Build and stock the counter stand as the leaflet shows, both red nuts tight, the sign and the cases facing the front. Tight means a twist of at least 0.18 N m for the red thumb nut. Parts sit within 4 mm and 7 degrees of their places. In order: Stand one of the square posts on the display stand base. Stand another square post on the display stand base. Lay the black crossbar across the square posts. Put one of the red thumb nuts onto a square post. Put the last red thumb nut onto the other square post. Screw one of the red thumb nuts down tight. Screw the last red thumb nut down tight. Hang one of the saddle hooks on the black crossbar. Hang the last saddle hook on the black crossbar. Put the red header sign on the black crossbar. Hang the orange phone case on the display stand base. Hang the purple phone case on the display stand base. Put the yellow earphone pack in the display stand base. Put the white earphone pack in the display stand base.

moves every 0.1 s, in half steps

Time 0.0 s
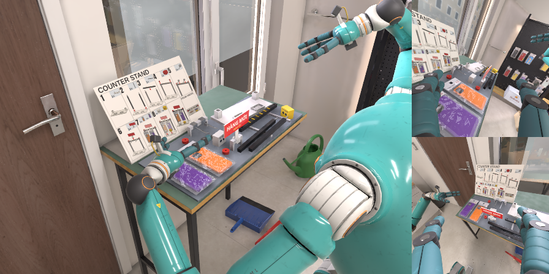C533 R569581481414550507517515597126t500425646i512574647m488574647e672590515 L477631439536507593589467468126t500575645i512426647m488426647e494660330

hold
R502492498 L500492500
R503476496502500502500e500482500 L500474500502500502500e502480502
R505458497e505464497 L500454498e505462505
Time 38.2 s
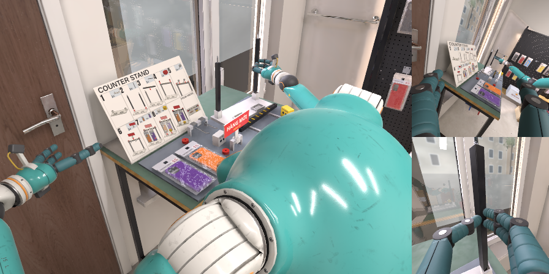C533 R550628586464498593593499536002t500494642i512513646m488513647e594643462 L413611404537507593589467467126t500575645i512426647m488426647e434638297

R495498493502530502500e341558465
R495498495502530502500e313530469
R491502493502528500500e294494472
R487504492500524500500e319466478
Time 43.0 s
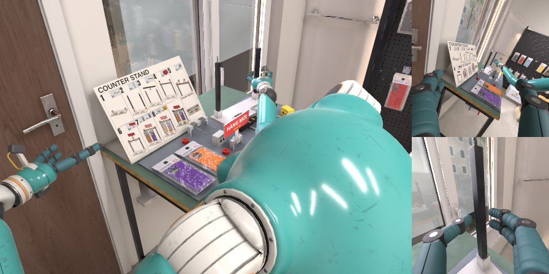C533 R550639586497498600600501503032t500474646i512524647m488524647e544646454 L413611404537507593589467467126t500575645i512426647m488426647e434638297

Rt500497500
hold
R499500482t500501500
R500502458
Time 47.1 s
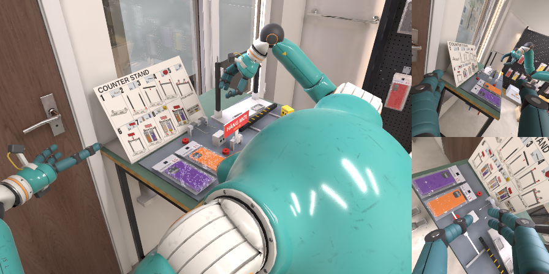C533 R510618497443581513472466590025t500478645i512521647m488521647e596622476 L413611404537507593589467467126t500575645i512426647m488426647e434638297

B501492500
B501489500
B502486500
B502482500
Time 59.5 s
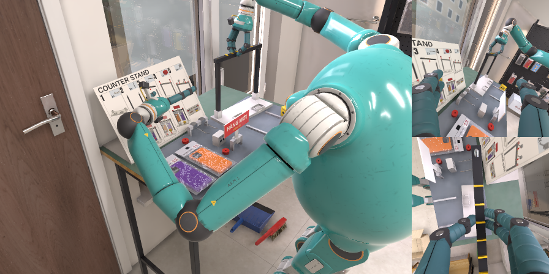C533 R524609567478596485433496574010t500486645i512513646m488513647e606578561 L466611479536507593589467468126t500575645i512426647m488426647e487638372

hold
R500500500 L500500500
hold
hold
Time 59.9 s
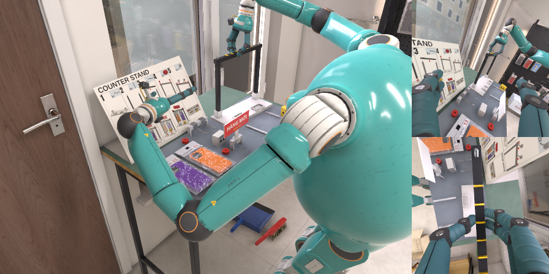C533 R524609567478596485433496574010t500486645i512513646m488513647e606578561 L466611479536507593589467468126t500575645i512426647m488426647e487638372

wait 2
R500500500
Rt500522489i500483492m500481491
Rt500510496i500492497m500491497
Rt500499500i500501500m500501500
Rt500498500i500502500m500502500
Rt500497500i500503500m500503500
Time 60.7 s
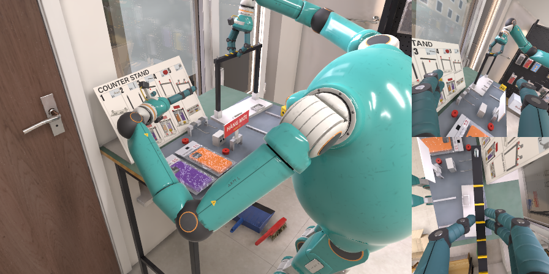C533 R524609567478596485433496574014t500484645i512515646m488514647e606578561 L466611479536507593589467468126t500575645i512426647m488426647e487638372

Rt500497500i500504500m500503500
Rt500492500i500507500m500509500
Rt500494500m500507499
Ri500505500
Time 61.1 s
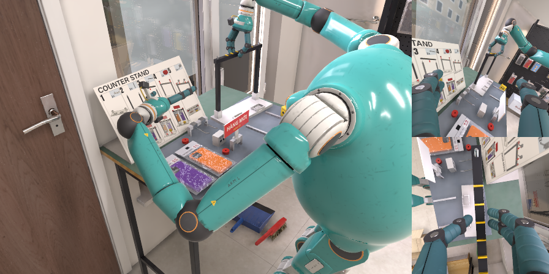C533 R524609567478596485433496574027t500477645i512521646m488522647e605578561 L466611479536507593589467468126t500575645i512426647m488426647e487638372

Rm500502500
Lt500498500i500502500m500502500
R504482503 L491500491t500490500i500510500m500510500
R509458505t500498500i500502500m500502500 L479500477t500488500i500512500m500512500
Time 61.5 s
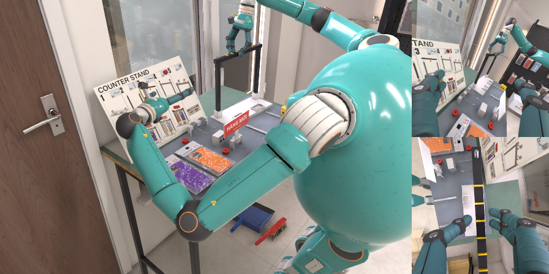C533 R524606568478596485433496574029t500476645i512523646m488523647e605577561 L464611478537507593589467468120t500569646i512432647m488432647e487638372

R505450480507500495500 L464500458t500489500i500511500m500511500
R494460445516502488500t500498500 L452500444t500492500i500511500m500511500
R480476414525502483500i500501500e466454483 L450500442t500494500i500511500m500511500
R472492399527500482500e455440473 L455500449t500494500i500511500m500511500
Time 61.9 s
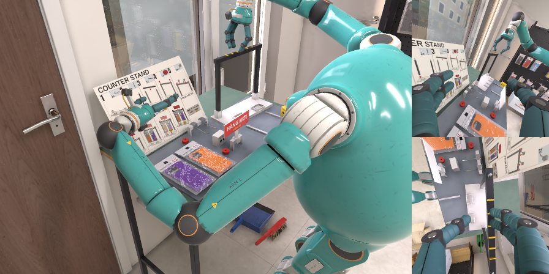C533 R522599555487599499433492574033t500474645i512525646m488525647e601569559 L455611466536507593589467468096t500559646i512446647m488446647e487636368

R469506392525498479500e443438463 L465500461t500494500i500511500m500511500
R469516394521498479500e430446455 L476500472t500493500i500511500m500511500
R467530396517498478500e423460448 L486502484t500493500i500511500m500511500
R466536398513496480500e419472444 Lt500492500i500511500m500511500
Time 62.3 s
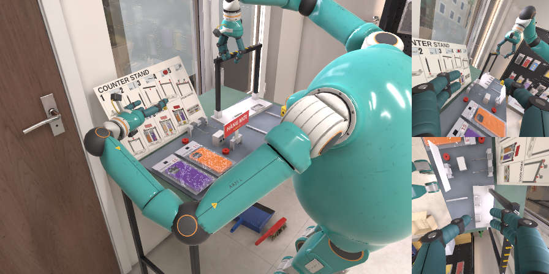C533 R516603535501599513431491572033t500474645i512525646m488525647e587558549 L450611461537507593589467468078t500552646i512457647m488457647e486634366

R466542402509494481500e420480438 Lt500491500i500512500m500512500
R467552406507494481500e420498436 Lt500491500i500512500m500512500
R467552408507494483500 Lt500491500i500512500m500512500
R469558409506496485500e425520430 Lt500491500i500506500m500506500
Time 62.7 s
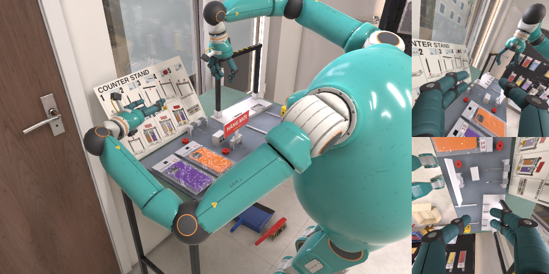C533 R510613514514597519427497568033t500474645i512525646m488525647e569557535 L450611461537507593589467468055t500542646i512470647m488470647e486633366

R471562411506496487500e432512423 Lt500489500i500505500m500505500
R473562411508496489500e437516418 Lt500488500
R475562411509498491500 Lt500496499i500505499m500505499
R476566412509500491500 Lt500498500i500501500m500501500
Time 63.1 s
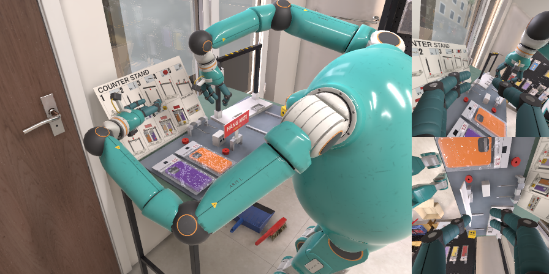C533 R503628492523593527425500567033t500474645i512525646m488525647e555561517 L450611461537507593589467468038t500530646i512476647m488476647e486633366

R476568414507500491500 Lt500496499i500503499m500503499
R476568416509498491500 Lt500488497i500507498m500507498
R486572431509498493500 Lt500496500i500499500m500499500
R498580455507500495500
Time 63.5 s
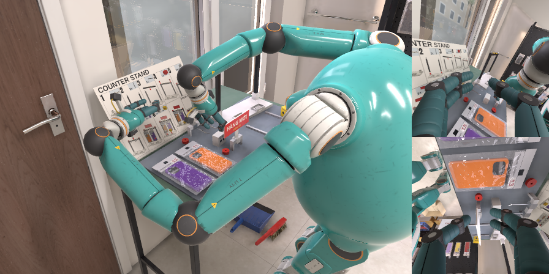C533 R499644476529590533425500566033t500474645i512525646m488525647e545574497 L450611461537507593589467468028t500524645i512479646m488479646e486634366

R513580492
R525574520
R526558530
R519542525
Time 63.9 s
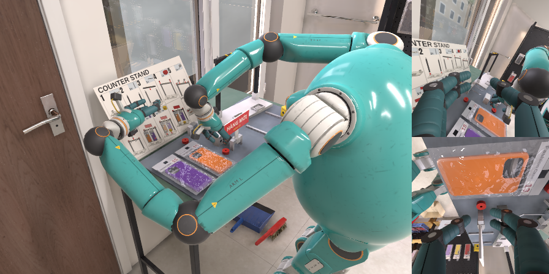C533 R504658480530589533425500566033t500474645i512525646m488525647e545582499 L450611461537507593589467468033t500526646i512475646m488475646e486634366

R510524514
hold
hold
R509522507502498500500
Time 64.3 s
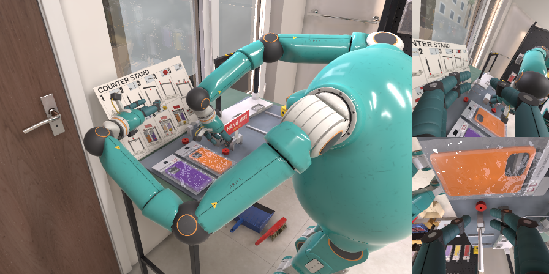C533 R505660481530589533425500566033t500474645i512525646m488525647e546583502 L450611461536507593589467468033t500526646i512475646m488475646e486634366

R516542514
R517548519
R514542518
R512534512
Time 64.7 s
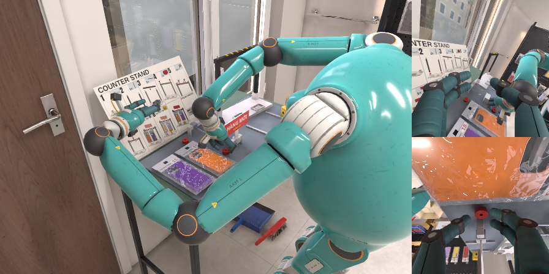C533 R509671485530589534425500566033t500474645i512525646m488525647e547587505 L450611461537507593589467468033t500526646i512475646m488475646e486634366

R509526509
R505514505
R502504502
hold
Rt500504500i500497500m500496500
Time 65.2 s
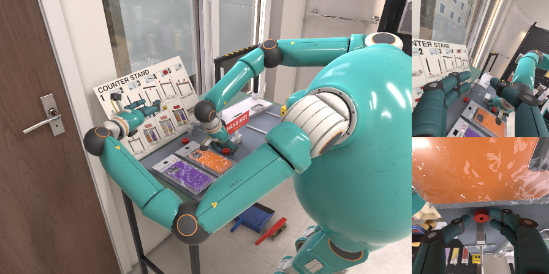C533 R510673485529589534425499566033t500474645i512525646m488525647e547589506 L450611461536507593589467468033t500526646i512475646m488475646e486634366

Rt500510500i500490500m500490500
Rt500503499i500498500m500497499
Rt500506498i500494499m500494498
Rt500510496i500490497m500492497
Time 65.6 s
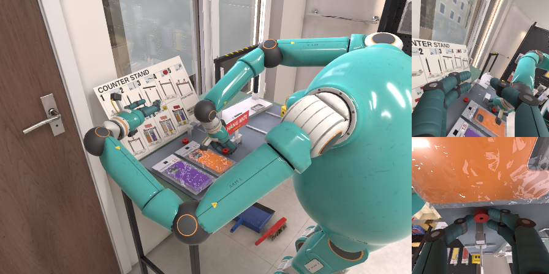C533 R510673486529589534425499566023t500480644i512522646m488519646e547589506 L450611461537507593589467468033t500526646i512475646m488475646e486634366

hold
Rt500508498i500490498
hold
Ri500489497m500498500
